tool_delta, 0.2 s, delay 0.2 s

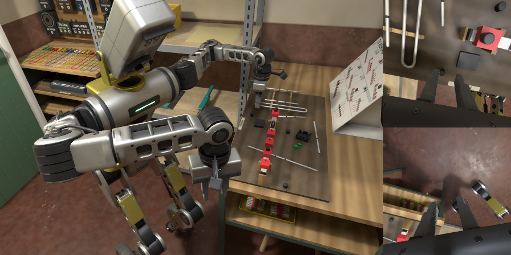R 29 535 421, 0 100 0, -98 0 -18, 35. L 254 640 973, 0 100 0, -34 0 -94, 29. Base. Camera 1547, -3 61 79, 100 5 0

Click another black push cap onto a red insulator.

R500500501 L484493521500500500500 B500500500
